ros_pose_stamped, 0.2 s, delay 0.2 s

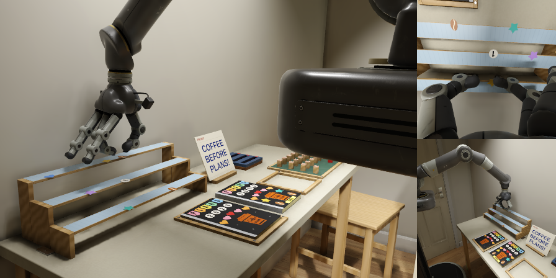R 756 -45 161, 4 2 -100, -17 99 1, 26, tips 0 -26 158, 30 124 157, 0 24 160, -30 124 157. Base. Camera -62 492 399, 67 -71 -21, -73 -69 2
pose: {position: {x: 0.7555, y: -0.0450, z: 0.1609}, orientation: {x: -0.085, y: 0.996, z: 0.008, w: 0.022}}
gripper: {position: 0.0263}
thumb: {thumb_x: 0.0000, thumb_y: -0.0261, thumb_z: 0.1578}
index: {index_x: 0.0303, index_y: 0.1245, index_z: 0.1567}
middle: {middle_x: 0.0000, middle_y: 0.0235, middle_z: 0.1605}
ring: {ring_x: -0.0303, ring_y: 0.1244, ring_z: 0.1572}
base: {forward: 0.0000, left: 0.0000, turn_left: 0.000}

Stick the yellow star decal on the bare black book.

pose: {position: {x: 0.7838, y: -0.0222, z: 0.1389}, orientation: {x: -0.085, y: 0.996, z: 0.003, w: 0.023}}
gripper: {position: 0.0262}
thumb: {thumb_x: 0.0000, thumb_y: -0.0257, thumb_z: 0.1584}
index: {index_x: 0.0303, index_y: 0.1239, index_z: 0.1573}
middle: {middle_x: 0.0000, middle_y: 0.0229, middle_z: 0.1604}
ring: {ring_x: -0.0303, ring_y: 0.1246, ring_z: 0.1569}
